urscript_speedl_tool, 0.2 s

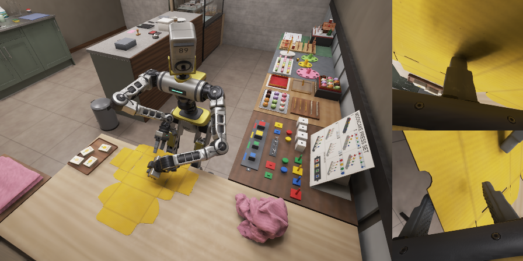R -230 911 776, -28 70 -65, -28 -71 -65, 66. L -260 911 628, -59 76 28, -22 19 -96, 0. Base. Camera 1780, 0 69 72, 100 0 0

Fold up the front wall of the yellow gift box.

speedl(in_tool([-0.001, 0.081, -0.044, 0.00, 0.00, 0.00]), a=5) # right
rq_move(102) # right
speedl(in_tool([0.000, 0.000, 0.000, 0.00, 0.00, 0.00]), a=5) # left
rq_move(255) # left
set_base([0.000, 0.000, 0.00])
